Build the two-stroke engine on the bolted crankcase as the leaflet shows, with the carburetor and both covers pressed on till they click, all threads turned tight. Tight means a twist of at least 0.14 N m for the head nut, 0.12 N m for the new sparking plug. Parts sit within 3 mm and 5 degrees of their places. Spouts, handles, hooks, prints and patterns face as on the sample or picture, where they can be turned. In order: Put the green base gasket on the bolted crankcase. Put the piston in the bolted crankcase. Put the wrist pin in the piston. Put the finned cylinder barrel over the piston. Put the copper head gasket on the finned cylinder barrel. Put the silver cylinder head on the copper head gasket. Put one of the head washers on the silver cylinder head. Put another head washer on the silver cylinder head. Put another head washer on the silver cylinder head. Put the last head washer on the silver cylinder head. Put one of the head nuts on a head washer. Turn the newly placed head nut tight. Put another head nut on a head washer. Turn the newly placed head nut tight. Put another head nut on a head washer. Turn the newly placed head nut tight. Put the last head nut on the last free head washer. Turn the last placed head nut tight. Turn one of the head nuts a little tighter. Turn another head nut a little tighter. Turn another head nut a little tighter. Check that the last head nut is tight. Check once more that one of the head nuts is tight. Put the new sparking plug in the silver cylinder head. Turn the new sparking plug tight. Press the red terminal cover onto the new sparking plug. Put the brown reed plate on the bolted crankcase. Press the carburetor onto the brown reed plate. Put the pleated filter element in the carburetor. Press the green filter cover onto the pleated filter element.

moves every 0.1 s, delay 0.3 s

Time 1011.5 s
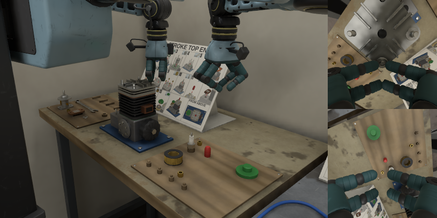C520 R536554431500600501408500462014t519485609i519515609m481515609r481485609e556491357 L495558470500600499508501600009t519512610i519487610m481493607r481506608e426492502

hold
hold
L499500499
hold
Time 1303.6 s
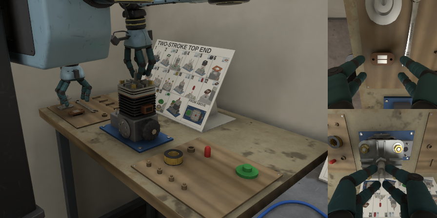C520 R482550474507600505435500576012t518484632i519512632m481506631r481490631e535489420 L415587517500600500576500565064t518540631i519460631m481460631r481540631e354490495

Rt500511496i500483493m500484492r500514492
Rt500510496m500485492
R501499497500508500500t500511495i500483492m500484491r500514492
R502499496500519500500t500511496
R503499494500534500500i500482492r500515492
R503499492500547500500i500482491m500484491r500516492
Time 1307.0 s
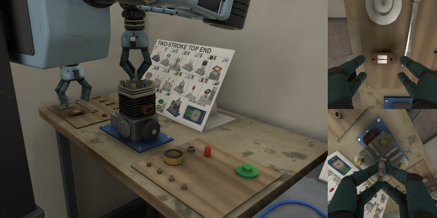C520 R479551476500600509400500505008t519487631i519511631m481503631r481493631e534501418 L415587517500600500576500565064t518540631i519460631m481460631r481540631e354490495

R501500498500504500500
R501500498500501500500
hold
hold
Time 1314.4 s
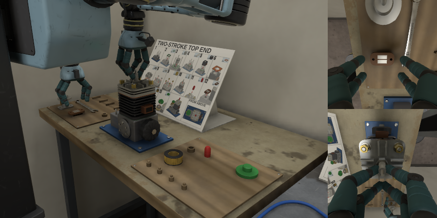C520 R475551474493600506426499433006t518489630i519511631m481504630r481496630e535499418 L415587517500600500576500565064t518540631i519460631m481460631r481540631e354490495

R503499499500521500500
R503499499500517500500
R502499498500511500500
hold
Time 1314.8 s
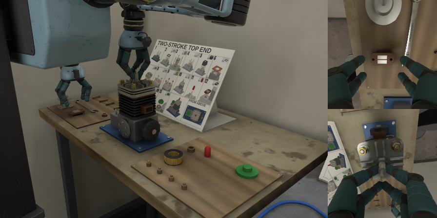C520 R476551475495600507416499446006t517489630i519511631m481504630r481496630e535499418 L415587517500600500576500565064t518540631i519460631m481460631r481540631e354490495

hold
hold
hold
R500499498501502500500t503533477i499453456
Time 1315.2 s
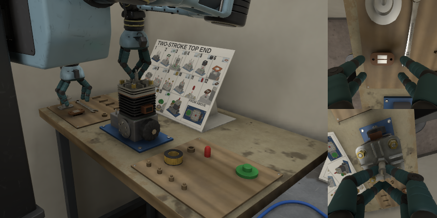C520 R477551475496600508409499459006t517489630i519511631m481504630r481496630e535500418 L415587517500600500576500565064t518540631i519460631m481460631r481540631e354490495

R501499498501505500500i499453456
R501499498500508500500t502533477i499453456
R502499498500511500500i499453456
R502499498500510500500i499453455
R501499497500509500500i499453455
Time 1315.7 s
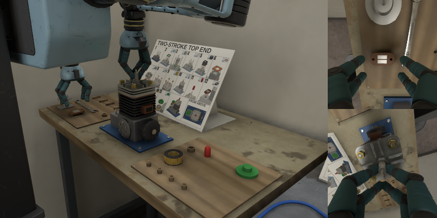C520 R477551475496600508408500461006t518489630i519511631m481504630r481496630e535500418 L415587517500600500576500565064t518540631i519460631m481460631r481540631e354490495

R501499497i499453455
Ri498453455
Ri498453455
Ri498453455
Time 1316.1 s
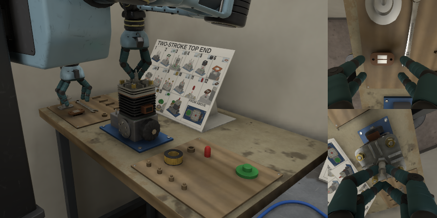C520 R477551475497600508404499471006t518489630i519511631m481504630r481496630e535500418 L415587517500600500576500565064t518540631i519460631m481460631r481540631e354490495

Ri498453455
Ri498453455
Rt501518490i499471482m500474482r500526482
Rt500499500i500499500m500501500r500501500
Rt500498500i500502500m500502500r500498500
Rt500497500i500504500m500504500r500496500
Rt501494500i500507500m500510500r500489500
Rt501492500i500507499m500510500r500489500
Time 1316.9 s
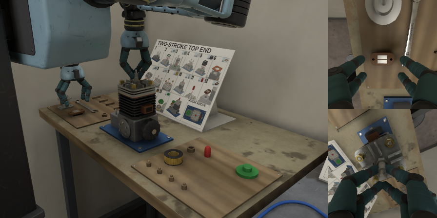C520 R477551475497600508404499473008t517488630i519511631m481505630r481495630e535500418 L415587517500600500576500565064t518540631i519460631m481460631r481540631e354490495

Rt501496501i500504500m500509501
Rt501500500
Rt500502500
Rt500501500
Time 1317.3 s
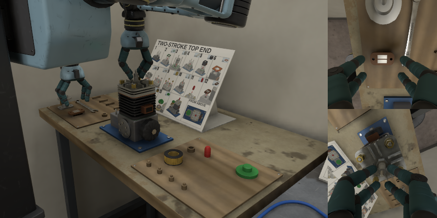C520 R477551475497600508403499474021t518481630i519518631m481514630r481486631e535500418 L415586517500600500576500565064t518540631i519460631m481460631r481540631e354490495

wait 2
R500496499t500497500i500503500m500504500r500496501
R500492499
R500486499
R500481498r500498500
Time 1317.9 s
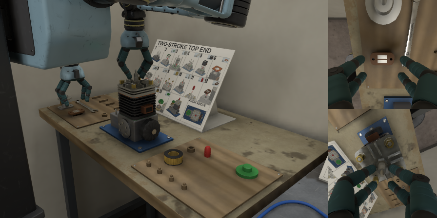C520 R477551475497600508403499474023t518481631i519519631m481519631r481482631e535500418 L415586517500600500576500565064t518540631i519460631m481460631r481540631e354490495

R501476497
R504474495
R515480489500501499500
R527489481500503499500
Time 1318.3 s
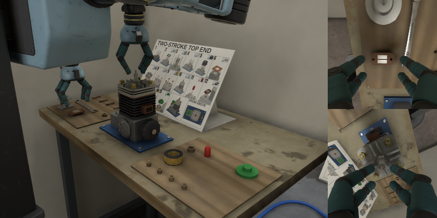C520 R477546475497600508403499474028t518478631i519522631m481522631r481478631e535498418 L415587517500600500576500565064t518540631i519460631m481460631r481540631e354490495

R543504471499505500500
R555517463498506500500
R561529458498507500500
R562537457497508499500
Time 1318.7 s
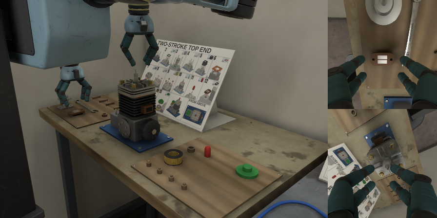C520 R483540472498600509403500476028t518478631i519522631m481522631r481478631e538495416 L415587517500600500576500565064t518540631i519460631m481460631r481540631e354490495

R560543457497509499500
R557548459497509499500
R553553462497509499500
R549557465498508499500
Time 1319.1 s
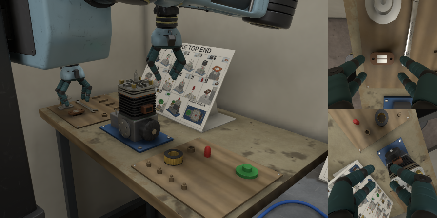C520 R504550458498600507401499484028t518478631i519522631m481522631r481478631e550499397 L415586517500600500576500565064t518540631i519460631m481460631r481540631e354490495

R543558470498507499500
R535556475499505499500
R525546482499503499500
R516533488
